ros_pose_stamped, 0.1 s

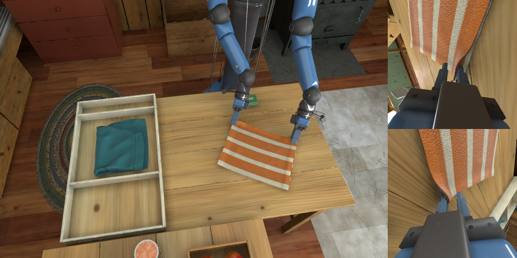R 548 33 37, 58 -8 -81, 80 -12 59, 24. L 598 324 38, 58 -9 -81, -80 12 -59, 24. Base. Camera 1287 -20 1107, -52 -11 -85, -20 98 0
right_pose: {position: {x: 0.5477, y: 0.0334, z: 0.0371}, orientation: {x: 0.719, y: 0.623, z: 0.202, w: 0.231}}
right_gripper: {position: 0.0236}
left_pose: {position: {x: 0.5982, y: 0.3240, z: 0.0379}, orientation: {x: -0.620, y: 0.721, z: -0.236, w: 0.201}}
left_gripper: {position: 0.0241}
base: {forward: 0.0000, left: 0.0000, turn_left: 0.000}

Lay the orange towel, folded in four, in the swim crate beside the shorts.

right_pose: {position: {x: 0.5396, y: 0.0348, z: 0.0408}, orientation: {x: 0.721, y: 0.623, z: 0.201, w: 0.227}}
left_pose: {position: {x: 0.5900, y: 0.3254, z: 0.0406}, orientation: {x: -0.621, y: 0.722, z: -0.232, w: 0.200}}
